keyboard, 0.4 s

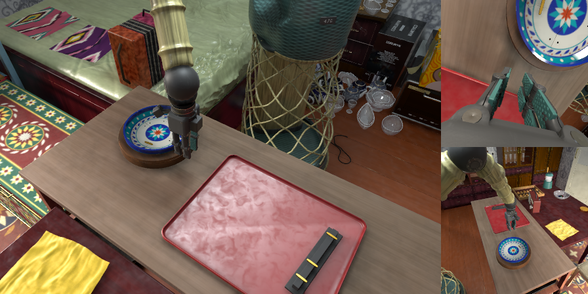R -94 721 676, -2 100 1, 47 0 88, 26. Camera 829, 1 73 68, 100 -1 0

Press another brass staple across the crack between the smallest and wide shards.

> d80 f1 s50 e3
